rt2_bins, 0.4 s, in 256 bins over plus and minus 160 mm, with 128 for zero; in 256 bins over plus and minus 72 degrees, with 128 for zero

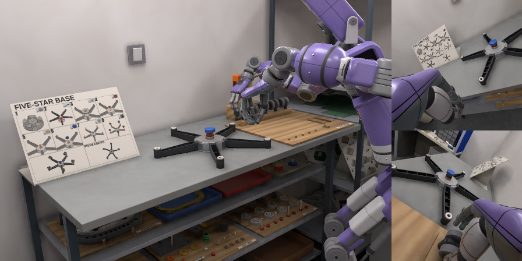R 538 -321 94, -5 3 -100, 59 81 0, 58, tips 15 10 124, 24 83 126, 6 84 125, -10 40 66. L 380 338 222, 0 0 -100, -97 24 0, 0, tips 14 -41 123, 22 -50 125, 4 -50 125, -13 -51 122. Base. Camera 200 1617 582, 27 -92 -29, -96 -27 -4

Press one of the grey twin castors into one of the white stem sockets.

0 128 127 121 128 128 128 100 128 128 128 128 128 128 128 128 128 128 128 128 128 128 128 128 128 128 255 128 128 128 128 128 128 128 128 128 128 128 128 128 128 128
